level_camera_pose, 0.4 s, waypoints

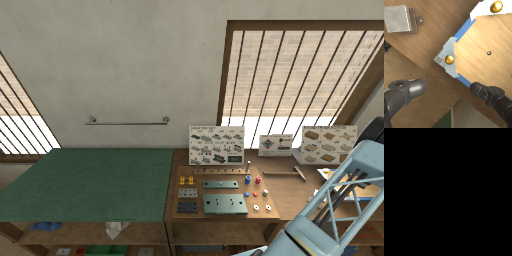R 903 664 497, -1 100 -1, 79 1 61, 62, tips 0 -43 169, 30 124 157, 0 42 171, -30 125 157. Base. Head -12 33. Camera 871, 0 55 83, 100 0 0
R726666374499600499579501561062t500500500i500500500m500500500r500500500 B500500500 E500500

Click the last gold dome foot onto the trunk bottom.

R720652376499600498551502586096t500481507i500501499m500517506
